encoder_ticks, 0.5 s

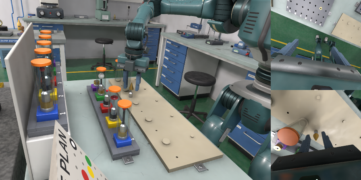R joints 88 58 -105 105 -96 74 8, 437 -280 910, -1 0 -100, -65 76 0, 38. L joints -26 130 41 117 126 -82 47, 371 250 1159, 0 0 -100, 0 -100 0, 110. Torso joints 440. Base. Camera 794 304 1213, -49 -76 -42, -86 51 8
3044,2704,855,3242,961,2895,2139,38,1758,3530,2517,3374,3480,1119,2581,110,440,0,0,2048

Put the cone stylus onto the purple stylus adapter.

3028,2698,850,3235,948,2877,2141,14,1757,3530,2517,3373,3480,1119,2581,110,440,0,0,2048
